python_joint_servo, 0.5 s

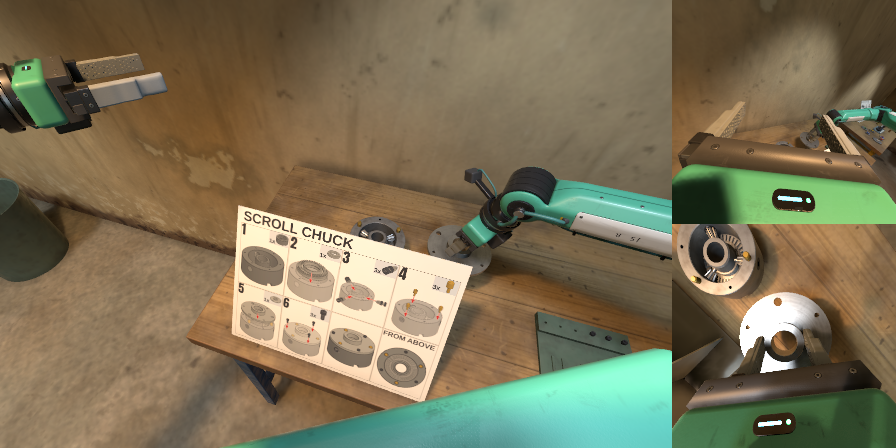R joints 49 77 -68 121 -112 63 18, 490 -371 123, 25 14 -96, 46 -89 -1, 56. L joints 52 54 -31 119 -77 39 -9, 577 148 508, 44 -90 -7, -89 -44 14, 110. Torso joints 724. Base. Camera 131 -16 691, 63 -12 -76, -19 -98 0
right.servo_j([0.859, 1.341, -1.183, 2.107, -1.949, 1.101, 0.312])
right.gripper.move(0.056)
left.servo_j([0.899, 0.941, -0.532, 2.080, -1.350, 0.680, -0.164])
left.gripper.move(0.110)
torso.move(0.724)
base.move(0.000, 0.000, 0.000)

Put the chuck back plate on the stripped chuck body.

right.servo_j([0.899, 1.103, -1.180, 2.093, -2.024, 1.220, 0.325])
right.gripper.move(0.046)
left.servo_j([0.897, 0.944, -0.531, 2.084, -1.350, 0.678, -0.163])
